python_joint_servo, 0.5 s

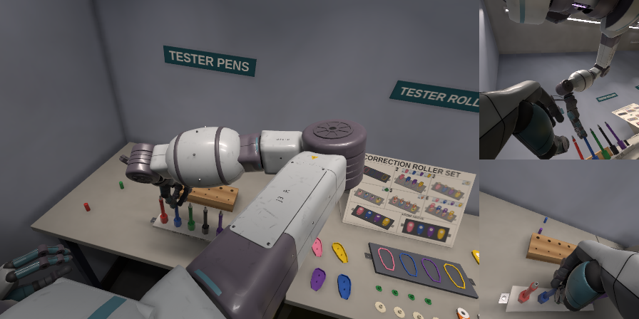R joints 121 30 -110 126 60 -89 124, 571 -8 983, -10 6 -99, 91 -39 -11, 0, tips 16 49 152, 33 66 153, 9 72 154. L joints -36 9 16 137 147 -50 -123, 292 177 966, 78 -57 -26, -21 15 -97, 30, tips 22 -33 154, 30 -83 155, 6 -84 154. Torso joints 487. Base. Camera 74 -304 1598, 79 13 -60, 23 -97 8
right.servo_j([2.104, 0.519, -1.915, 2.207, 1.047, -1.546, 2.159])
right.gripper.move(0.000)
right.move_thumb(0.016, 0.049, 0.152)
right.move_index(0.033, 0.066, 0.153)
right.move_middle(0.009, 0.072, 0.154)
left.servo_j([-0.620, 0.158, 0.278, 2.394, 2.561, -0.865, -2.147])
left.gripper.move(0.030)
left.move_thumb(0.022, -0.033, 0.154)
left.move_index(0.030, -0.083, 0.155)
left.move_middle(0.006, -0.084, 0.154)
torso.move(0.487)
base.move(0.000, 0.000, 0.000)

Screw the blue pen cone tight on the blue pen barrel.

right.servo_j([2.073, 0.446, -1.874, 2.137, 1.184, -1.720, 2.466])
right.move_thumb(0.026, 0.064, 0.147)
right.move_index(0.032, 0.062, 0.152)
right.move_middle(0.008, 0.062, 0.150)
left.servo_j([-0.620, 0.159, 0.278, 2.395, 2.561, -0.865, -2.146])
left.move_index(0.030, -0.083, 0.154)
left.move_middle(0.006, -0.083, 0.154)
